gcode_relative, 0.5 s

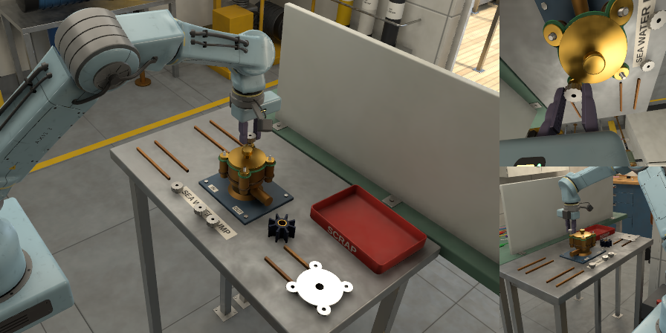R 605 -124 120, 0 0 -100, -100 6 0, 24. Base. Camera 31 -811 717, 52 61 -60, 78 -63 4

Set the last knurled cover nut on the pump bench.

G91 G1 X2.0 Y-8.6 Z1.9 A-0.2 B0.0 C41.5 S14.9
